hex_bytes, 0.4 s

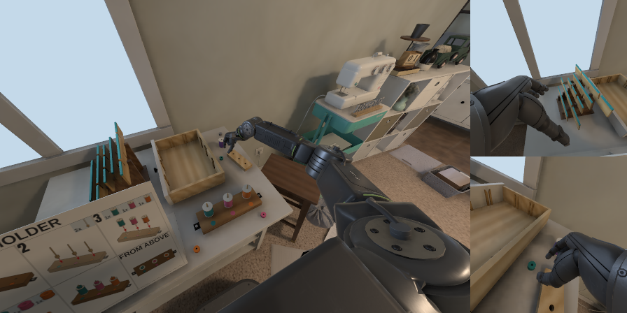R -39 527 565, -29 94 -18, -49 1 87, 17, tips 13 18 104, 13 60 105, 5 36 63, -8 34 56, -18 32 50. L -499 232 162, 37 87 34, 68 0 -73, 81, tips 13 10 103, 18 -89 104, 3 -90 105, -11 -90 102, -24 -88 86. Base. Head -26 46. Camera 603, 0 72 70, 100 0 0

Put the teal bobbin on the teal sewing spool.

81486D80C7F47EB81DC8B8008008008008008008008008008008008008008008007FD8037FD800800800000800800800800800800800800800800800800800800800800800800800800
